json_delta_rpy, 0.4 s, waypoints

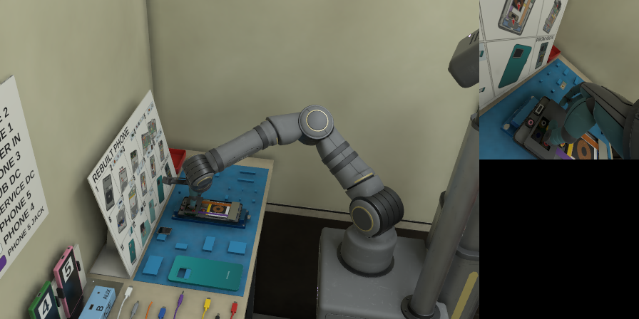R 538 -74 32, 14 2 -99, -2 -100 -2, 20, tips 13 16 91, 14 60 92, 5 37 58. Base. Camera 265 979 928, 12 -81 -57, -99 -16 3

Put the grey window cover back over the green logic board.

{"arm": {"position": {"x": 0.0, "y": 0.4, "z": -2.1}, "rotation": {"roll": 0.0, "pitch": 0.0, "yaw": 0.1}, "grip": 0.21, "thumb": {"thumb_x": -0.2, "thumb_y": 1.5, "thumb_z": -1.0}, "index": {"index_x": 0.2, "index_y": -3.3, "index_z": -1.1}, "middle": {"middle_x": 0.0, "middle_y": 0.0, "middle_z": -0.1}}}
